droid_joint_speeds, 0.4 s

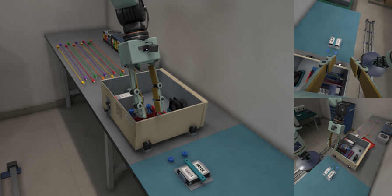R joints -30 37 107 -30 54 -46, 678 216 1018, 1 -45 -89, -99 -12 4, 62. Torso joints 149. Base. Camera 283 -414 1512, 44 73 -52, 87 -49 5

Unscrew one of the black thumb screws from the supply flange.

[-0.54, 0.15, 0.08, -0.65, 0.32, 0.88, 0.69, 0.000, 0.000, 0.000, 0.000]
